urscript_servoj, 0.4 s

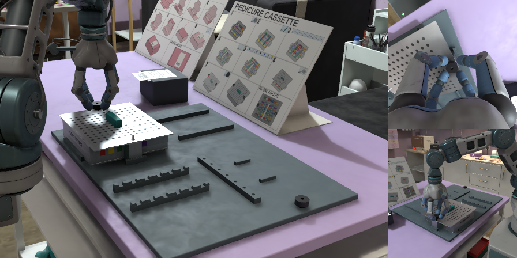R joints 63 -112 31 84 0 65 29, 422 188 84, 0 0 -100, 93 36 0, 33, tips 0 -26 157, 26 0 158, 0 26 158, -26 0 157. Torso joints 552. Base. Camera -19 -1006 544, 48 79 -39, 86 -51 2
servoj([1.0978, -1.9604, 0.5365, 1.4610, -0.0037, 1.1410, 0.5000])
rq_move(203)
set_thumb([0.000, -0.026, 0.157])
set_index([0.026, 0.000, 0.158])
set_middle([0.000, 0.026, 0.158])
set_ring([-0.026, 0.000, 0.157])
set_torso([0.552])
set_base([0.000, 0.000, 0.0000])

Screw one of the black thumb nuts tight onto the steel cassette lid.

servoj([1.0808, -1.9475, 0.5265, 1.4808, 0.0000, 1.1336, -0.4140])
